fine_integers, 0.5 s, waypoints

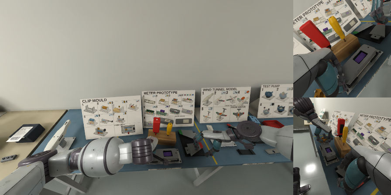R 389 -342 87, -30 30 -91, 71 71 0, 34, tips 21 31 153, 30 85 154, 6 86 154. L 398 -44 51, -10 1 -100, -95 30 10, 4, tips 24 -40 133, 26 -75 136, 9 -54 88. Base. Camera 134 -3 688, 79 -3 -61, -4 -100 0
38872,-34197,8705,-10437,-25213,-2356,3413,2095,3076,15294,2977,8477,15427,605,8581,15416,39752,-4414,5115,18144,-24746,-1020,409,2357,-4004,13327,2648,-7518,13586,879,-5389,8801,0,0,0

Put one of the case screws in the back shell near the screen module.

38879,-34181,8716,-10437,-25213,-2356,3418,2108,3076,15296,2979,8472,15429,607,8583,15412,39606,-4379,7185,18259,-25198,-1075,643,2356,-3911,13333,2632,-7700,13495,879,-5400,9181,-5,-7,0
